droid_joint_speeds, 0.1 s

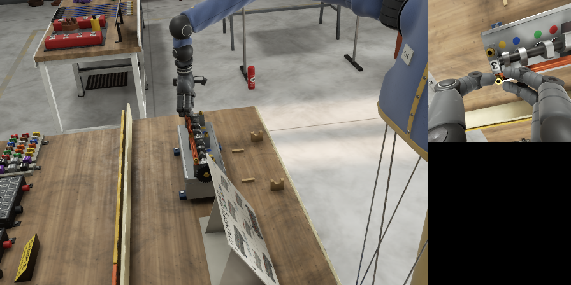R joints 96 65 -113 89 -73 3 45, 734 -616 175, 0 0 -100, 36 93 0, 12, tips 0 -18 159, 15 15 160, -15 16 160. Torso joints 861. Base. Camera 873 1090 1081, -12 -84 -52, -98 17 -5

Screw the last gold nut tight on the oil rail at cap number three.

[0.04, 0.03, -0.07, 0.04, 0.09, -0.05, -1.84, 0.92, 0.000, 0.000, 0.000, 0.000, 0.000, 0.000, 0.000, 0.000, 0.000, 0.005, 0.000, 0.000, 0.00]
